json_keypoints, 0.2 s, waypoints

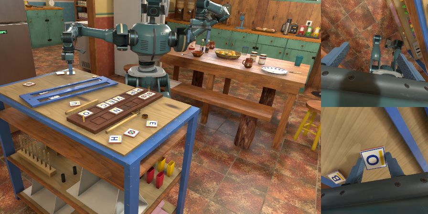R 233 -539 74, 0 -1 -100, 99 16 0, 49. L 349 228 310, 0 0 -100, 0 -100 0, 110. Base. Camera 1742 -310 557, -88 21 -43, 20 98 7
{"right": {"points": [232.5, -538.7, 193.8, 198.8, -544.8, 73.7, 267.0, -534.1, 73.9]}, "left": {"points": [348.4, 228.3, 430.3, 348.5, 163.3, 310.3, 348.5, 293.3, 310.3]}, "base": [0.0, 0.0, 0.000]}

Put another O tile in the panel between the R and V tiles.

{"right": {"points": [255.0, -515.9, 214.8, 228.3, -528.6, 94.8, 282.8, -504.3, 94.9]}, "left": {"points": [348.7, 228.4, 430.2, 348.8, 163.3, 310.2, 348.7, 293.3, 310.1]}, "base": [0.2, 0.1, 0.000]}
